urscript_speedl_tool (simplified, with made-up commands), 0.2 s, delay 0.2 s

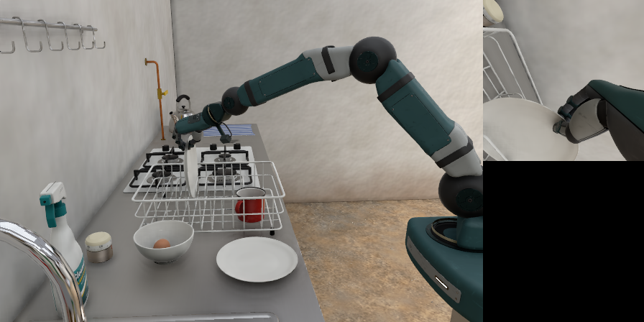R -173 300 1094, -21 80 56, -97 -22 -5, 0, tips 14 41 123, 21 53 125, 5 54 124. Camera 1435, 0 30 95, 100 2 0

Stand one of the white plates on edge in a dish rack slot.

speedl(in_tool([0.023, -0.021, 0.028, -0.03, -0.01, 0.03]), a=5)
rq_move(255)
set_thumb([0.000, 0.000, 0.000])
set_index([0.000, 0.000, 0.000])
set_middle([0.000, 0.000, 0.000])
